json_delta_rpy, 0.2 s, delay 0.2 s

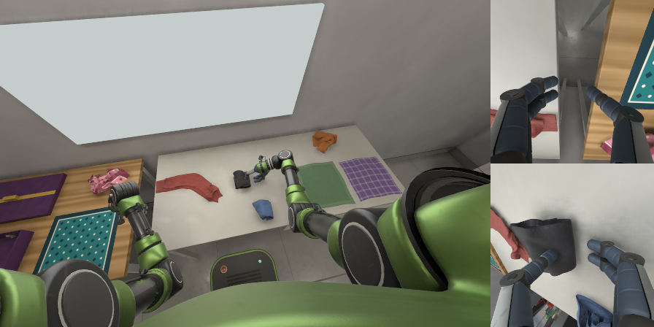R 545 -134 832, 1 52 -85, -2 -85 -52, 46, tips 0 -32 146, 12 30 147, -12 31 147. L 439 455 883, 0 0 -100, 3 100 0, 42, tips 0 30 145, 12 -29 147, -12 -29 147. Base. Head -11 57. Camera 102 -13 1701, 53 -10 -84, -19 -98 0

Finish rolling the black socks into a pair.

{"right": {"position": {"x": 0.5, "y": 2.6, "z": -0.2}}, "left": {"grip": 0.34}}
